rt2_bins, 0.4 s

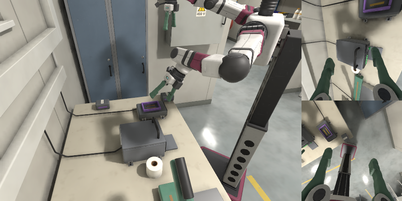R 526 40 491, 0 0 -100, 0 -100 0, 100. L 352 437 257, 42 32 -85, -37 -79 -48, 100. Camera 33 1034 700, 44 -70 -57, -84 -54 0

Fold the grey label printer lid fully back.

0 128 128 128 128 128 128 0 83 137 74 146 151 97 0
